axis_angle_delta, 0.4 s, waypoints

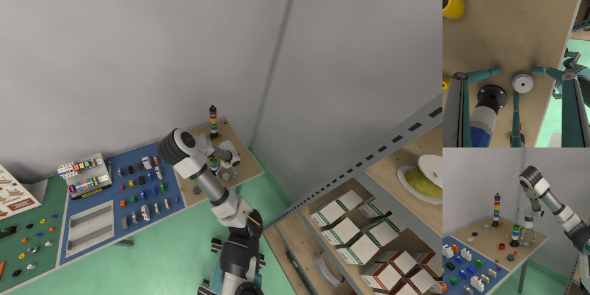R 228 -541 12, 0 0 -100, -30 95 0, 77, tips 0 -46 200, 39 23 199, -39 22 199. Base. Head -74 53. Camera 129 -79 948, 17 -58 -80, -96 -28 0

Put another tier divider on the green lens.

position: 0.0 0.0 0.0; gripper: 5.3; thumb: 0.0 1.2 -0.1; index: -1.0 -0.6 0.0; middle: 1.0 -0.6 0.0
base: 0.0 0.0 0.0
